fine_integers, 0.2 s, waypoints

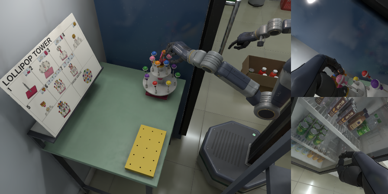R 261 -311 855, -2 -21 -98, 100 -7 0, 0, tips 33 78 95, 29 110 122, 6 40 64, -10 37 59, -22 38 55. L 554 137 1020, 62 -4 -78, -65 53 -54, 33, tips 14 -23 124, 24 -71 125, 6 -71 125, -10 -41 61, -21 -39 57. Base. Camera 303 864 1652, 30 -55 -78, -89 -46 -1
26112,-31072,85545,21908,20388,-2328,0,3317,7800,9501,2905,10995,12150,558,4019,6401,-1004,3736,5854,-2229,3773,5465,55401,13689,102005,-12185,22219,-4706,3335,1435,-2296,12413,2382,-7136,12536,620,-7127,12517,-979,-4083,6114,-2134,-3945,5698,0,0,0

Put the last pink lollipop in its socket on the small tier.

26112,-31075,85542,21906,20385,-2321,0,3321,7812,9463,2830,10921,12191,568,4067,6397,-1004,3736,5886,-2205,3779,5482,55345,13730,102099,-12183,22214,-4712,3365,1444,-2269,12416,2378,-7166,12534,617,-7170,12515,-983,-4073,6283,-2089,-3950,5981,-11,-17,5
